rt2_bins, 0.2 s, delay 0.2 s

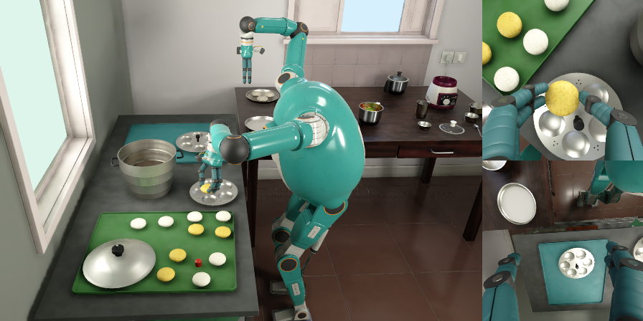R 245 -365 331, 0 0 -100, 0 100 0, 126, tips 0 -75 146, 12 74 147, -12 74 147. L 424 193 74, 21 26 -94, 60 -80 -9, 46, tips 0 32 145, 12 -30 146, -12 -33 147. Base. Camera 375 1650 1046, -5 -86 -51, -100 5 2

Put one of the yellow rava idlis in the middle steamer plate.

0 128 128 128 128 128 128 0 128 128 128 128 128 128 128 128 128 127 128 116 128 128 128 191 128 128 128 128 128 128 128 128 128 128 128 128
